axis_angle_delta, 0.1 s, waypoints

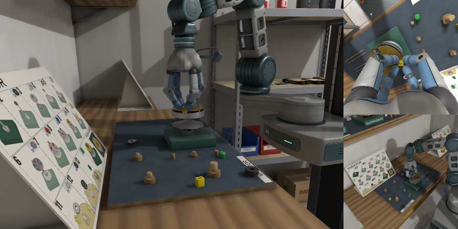R 482 12 1007, 0 0 -100, 98 22 0, 21, tips 0 -20 157, 19 0 158, 0 20 158, -20 0 157. Base. Camera 693 725 1154, -23 -94 -24, -97 24 -2

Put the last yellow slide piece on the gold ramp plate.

position: 0.2 1.3 3.1; gripper: 2.8; thumb: 0.0 -0.4 0.0; index: 0.4 0.0 0.0; middle: 0.0 0.4 0.0; ring: -0.4 0.0 0.0
base: 0.1 0.0 0.0
